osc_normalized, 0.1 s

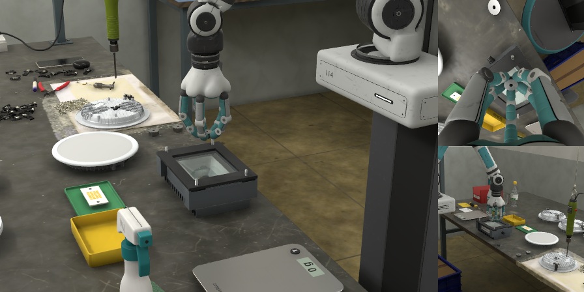R 421 -142 119, 0 1 -100, 10 99 1, 20, tips 0 -18 146, 18 -6 146, 11 15 146, -11 14 146, -17 -6 146. Camera 1080 1187 716, -42 -82 -39, -89 46 0

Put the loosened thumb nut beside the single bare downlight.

[0.018, -0.144, -0.002, -0.011, -0.007, -0.307, 0.93, 0.000, 0.000, 0.000, 0.000, 0.000, 0.000, 0.000, 0.000, 0.000, 0.000, 0.000, 0.000, 0.000, 0.000, 0.000]
